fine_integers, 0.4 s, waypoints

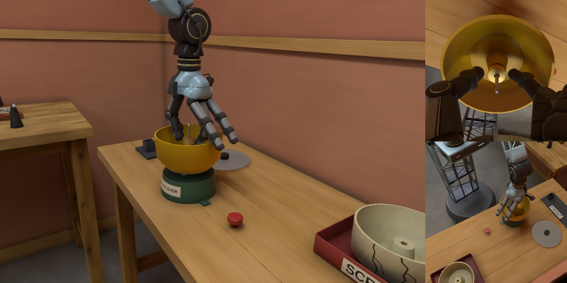R 701 1 163, 0 0 -100, 15 -99 0, 44, tips 0 -34 176, 30 125 157, 0 33 178, -30 125 157. Camera 225 -577 420, 66 67 -34, 72 -69 3
70098,144,16290,-31318,-2337,55,4380,0,-3432,17560,3034,12475,15663,0,3278,17816,-3035,12492,15668

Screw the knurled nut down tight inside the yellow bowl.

70063,124,16252,-27995,-14121,160,4383,0,-3444,17552,3034,12519,15621,0,3265,17823,-3034,12482,15678
